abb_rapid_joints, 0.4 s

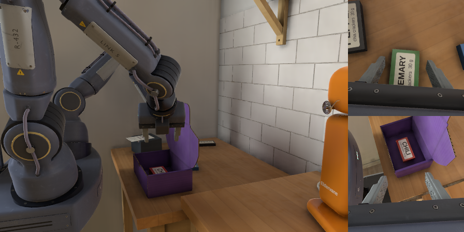R joints -3 6 -10 126 31 49 70, 350 -123 217, 10 66 -74, 99 -15 0, 70. L joints 21 44 -14 96 70 24 59, 556 358 28, 55 -25 -80, -41 -91 0, 77. Torso joints 582. Base. Camera 228 -796 403, 22 96 -19, 97 -23 -1
T_ROB_R: MoveAbsJ [-3.3,5.8,-9.7,126.2,31.4,48.6,69.9], vmax, fine, tool0;
T_ROB_R: g_MoveTo 70.3;
T_ROB_L: MoveAbsJ [20.8,43.8,-14.1,96.4,70.2,24.4,59.3], vmax, fine, tool0;
T_ROB_L: g_MoveTo 77.1;
Set_torso [582.4];
Set_base [0.0,0.0,0.0];

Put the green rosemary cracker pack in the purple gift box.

T_ROB_L: MoveAbsJ [21.5,45.2,-13.1,95.8,71.6,23.4,58.0], vmax, fine, tool0;
T_ROB_L: g_MoveTo 50.1;
Set_base [0.2,0.1,0.0];
